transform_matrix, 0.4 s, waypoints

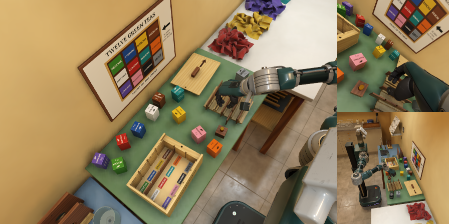R 377 -315 115, 1 -1 -100, 100 0 1, 15, tips 15 32 125, 24 62 126, 6 62 126, -10 40 66, -22 39 59. Base. Camera 220 189 887, 36 -39 -85, -82 -57 -9
matrix: 0.005 1.000 0.011 0.377 1.000 -0.004 -0.005 -0.315 -0.005 0.012 -1.000 0.115; gripper: 0.015; thumb: 0.015 0.032 0.125; index: 0.024 0.062 0.126; middle: 0.006 0.062 0.126; ring: -0.010 0.040 0.066; little: -0.022 0.039 0.059
base: 0.000 0.000 0.000

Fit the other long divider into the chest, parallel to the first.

matrix: 0.005 1.000 0.013 0.352 1.000 -0.005 -0.003 -0.379 -0.003 0.013 -1.000 0.071; middle: 0.006 0.061 0.126; little: -0.021 0.039 0.059
